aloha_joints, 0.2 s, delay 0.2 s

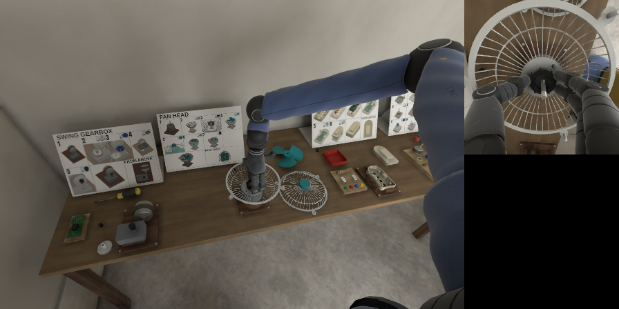R joints 92 42 -117 107 -66 -5 -29, 693 -249 130, -2 0 -100, -100 -4 2, 44, tips 0 -33 176, 15 32 178, -15 36 178. Torso joints 890. Base. Camera 137 -28 888, 69 -16 -71, -23 -97 0
[1.603, 0.728, -2.035, 1.865, -1.150, -0.092, -0.503, 0.29, 0.000, -0.033, 0.176, 0.015, 0.032, 0.178, -0.015, 0.036, 0.178, 0.890, 0.000, 0.000, 0.000]

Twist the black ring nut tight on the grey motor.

[1.538, 0.752, -1.948, 1.851, -1.188, -0.111, 0.278, 0.19, 0.000, -0.008, 0.168, 0.015, 0.012, 0.173, -0.015, 0.012, 0.172, 0.894, 0.000, 0.000, 0.000]
